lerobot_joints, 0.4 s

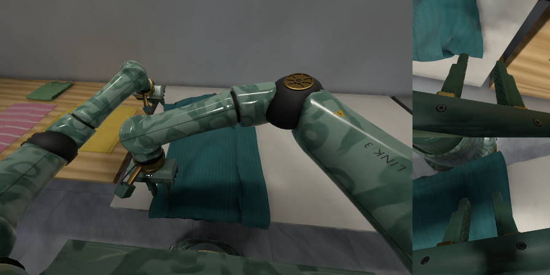R joints 101 -17 -104 87 133 -87 124, 281 151 67, -26 -2 -96, -1 100 -1, 28. L joints 66 34 -47 80 71 -96 61, 674 276 85, 49 2 -87, -3 100 1, 34. Torso joints 280. Base. Camera 165 7 489, 62 5 -78, 8 -100 0
{"right_j1.pos": 101.2, "right_j2.pos": -16.9, "right_j3.pos": -104.1, "right_j4.pos": 86.8, "right_j5.pos": 133.4, "right_j6.pos": -87.4, "right_j7.pos": 124.4, "right_grip.pos": 26, "left_j1.pos": 66.3, "left_j2.pos": 34.0, "left_j3.pos": -47.1, "left_j4.pos": 80.4, "left_j5.pos": 71.1, "left_j6.pos": -96.2, "left_j7.pos": 61.3, "left_grip.pos": 31, "t1.pos": 280.4, "forward.pos": 0.0, "left.pos": 0.0, "turn_left.pos": 0.0}

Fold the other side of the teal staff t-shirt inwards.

{"right_j1.pos": 99.7, "right_j2.pos": -21.1, "right_j3.pos": -105.6, "right_j4.pos": 81.2, "right_j5.pos": 134.6, "right_j6.pos": -88.9, "right_j7.pos": 123.8, "right_grip.pos": 26, "left_j1.pos": 69.8, "left_j2.pos": 26.1, "left_j3.pos": -47.9, "left_j4.pos": 64.6, "left_j5.pos": 65.4, "left_j6.pos": -91.4, "left_j7.pos": 62.4, "left_grip.pos": 31, "t1.pos": 280.4, "forward.pos": 0.0, "left.pos": 0.2, "turn_left.pos": 0.0}
